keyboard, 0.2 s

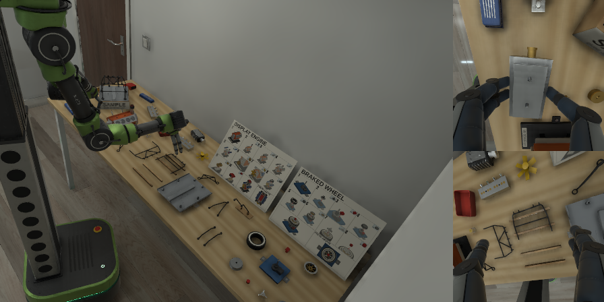R -117 965 1313, 7 96 27, 52 20 -83, 126, tips 0 -75 146, 12 74 147, -12 74 147. L -644 1086 1679, 0 100 0, 78 0 63, 52, tips 0 35 145, 12 -35 147, -12 -35 147. Base. Camera 1153, 10 60 80, 99 -16 0

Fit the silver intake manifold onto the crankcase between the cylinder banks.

L> a5 r14 s2 i1 e5 j3 x13 thumb 0 8 2 index 0 -6 1 middle 0 -6 1
